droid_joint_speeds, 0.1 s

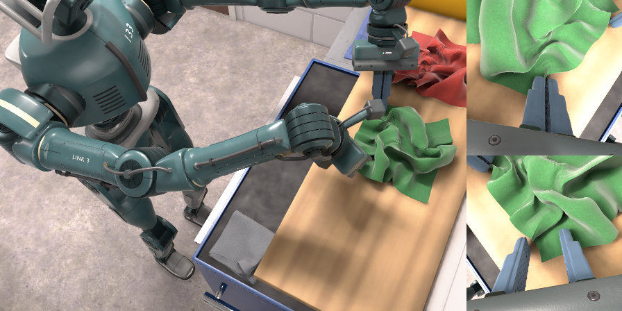R joints 97 -3 -54 33 78 -88 -28, 647 26 688, 23 46 -86, 89 -46 -1, 34. L joints 92 20 -49 46 82 -96 -39, 650 153 685, 23 -47 -85, -91 -42 -1, 2. Torso joints 498. Base. Camera 736 -403 1417, -34 39 -86, 86 49 -12

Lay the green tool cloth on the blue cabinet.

[-0.06, 0.03, 0.00, 0.09, -0.02, 0.02, 0.04, 0.69, 0.00, 0.00, 0.00, 0.00, 0.00, 0.00, 0.00, 1.00, 0.000, 0.000, 0.000, 0.00]
